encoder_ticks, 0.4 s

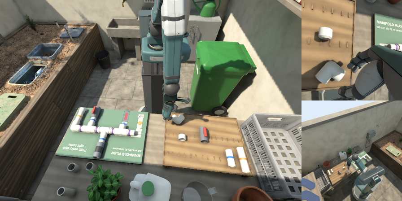R joints -5 40 122 17 52, 435 72 1034, -41 44 -80, 55 -58 -60, 46, tips 15 16 124, 24 77 125, 6 78 125. Torso joints 877. Base. Camera 877 -55 1732, -61 0 -79, 2 100 -2
1987,2505,3442,2245,2642,46,15,16,124,24,77,125,6,78,125,877,0,0,2048

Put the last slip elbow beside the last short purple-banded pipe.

1977,2517,3434,2240,2641,47,15,16,124,24,77,125,6,78,125,877,0,0,2048
